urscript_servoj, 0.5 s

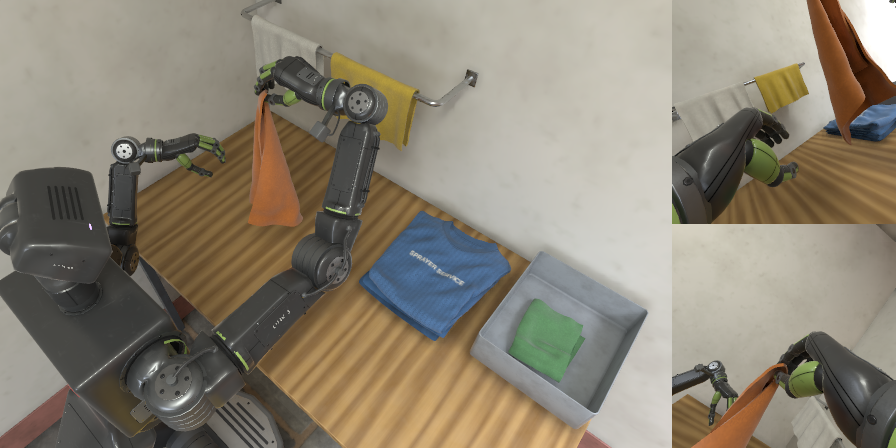R joints 93 3 -21 51 112 -85 -41, 501 46 1393, -12 76 -64, -12 63 77, 0, tips 19 44 122, 21 60 126, 4 55 124, -12 53 121, -27 55 109. L joints 20 21 30 115 75 -84 -20, 480 280 1076, 44 -54 -72, -68 32 -66, 40, tips 15 -20 124, 21 -74 125, 4 -74 125, -12 -74 122, -28 -76 109. Torso joints 435. Base. Camera 4 -577 1924, 48 43 -76, 66 -75 0
servoj([1.6253, 0.0581, -0.3621, 0.8873, 1.9522, -1.4808, -0.7105]) # right
rq_move(255) # right
set_thumb([0.019, 0.044, 0.122]) # right
set_index([0.021, 0.060, 0.126]) # right
set_middle([0.004, 0.055, 0.124]) # right
set_ring([-0.012, 0.053, 0.121]) # right
set_little([-0.027, 0.055, 0.109]) # right
servoj([0.3538, 0.3596, 0.5197, 2.0152, 1.3164, -1.4651, -0.3504]) # left
rq_move(150) # left
set_thumb([0.015, -0.020, 0.124]) # left
set_index([0.021, -0.074, 0.125]) # left
set_middle([0.004, -0.074, 0.125]) # left
set_ring([-0.012, -0.074, 0.122]) # left
set_little([-0.028, -0.076, 0.109]) # left
set_torso([0.435])
set_base([0.000, 0.000, 0.0000])

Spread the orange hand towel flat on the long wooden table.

servoj([1.6086, 0.0761, -0.3690, 0.9365, 1.9220, -1.4331, -0.6745]) # right
set_thumb([0.018, 0.056, 0.117]) # right
set_index([0.021, 0.048, 0.121]) # right
set_middle([0.004, 0.054, 0.123]) # right
servoj([0.3208, 0.2851, 0.5288, 2.0696, 1.2917, -1.4479, -0.1379]) # left
rq_move(154) # left
set_thumb([0.015, -0.021, 0.124]) # left
set_index([0.021, -0.073, 0.125]) # left
set_ring([-0.012, -0.073, 0.122]) # left
